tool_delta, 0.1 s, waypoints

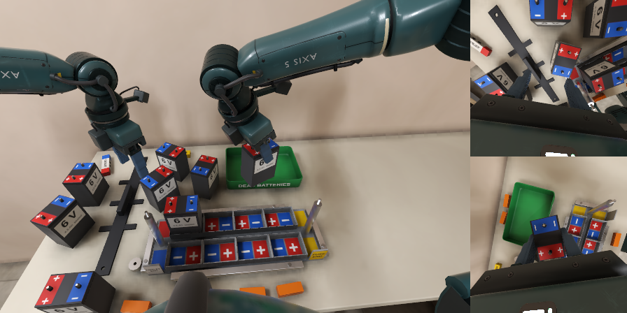R 56 307 362, 36 91 22, 51 0 -86, 47. L -237 341 350, 0 100 0, 80 0 -61, 67. Base. Head -10 42. Camera 486, 0 67 74, 100 0 0

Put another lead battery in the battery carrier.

R495536514491500519490 L500501501500500501500 B500500500
